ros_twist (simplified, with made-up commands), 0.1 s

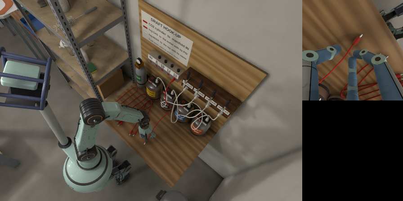R 315 -179 137, -2 -13 -99, -33 94 -12, 19, tips 0 -34 147, 8 5 147, -8 4 147. Base. Camera 4 -505 1444, 36 33 -87, 68 -74 0

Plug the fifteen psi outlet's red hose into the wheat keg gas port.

twist: {linear: {x: -0.015, y: 0.020, z: -0.102}, angular: {x: 0.16, y: 0.67, z: -0.32}}
gripper: {position: 0.020}
thumb: {thumb_x: 0.000, thumb_y: 0.000, thumb_z: 0.000}
index: {index_x: 0.000, index_y: 0.000, index_z: 0.000}
middle: {middle_x: 0.000, middle_y: 0.000, middle_z: 0.000}
cmd_vel: {linear: {x: 0.000, y: 0.000}, angular: {z: 0.00}}
